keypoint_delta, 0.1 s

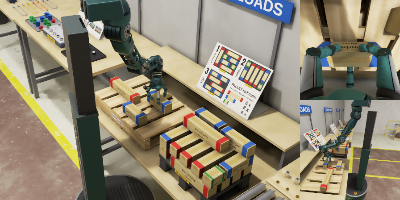R 35 1350 1990, 0 100 0, -13 0 99, 65, tips 0 -37 151, 31 18 151, -43 25 152. Base. Camera 1520, 0 56 83, 100 1 0

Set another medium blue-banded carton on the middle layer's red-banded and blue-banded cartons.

R535479484506499517496499484t500510497i486492495m527485493 B500500500
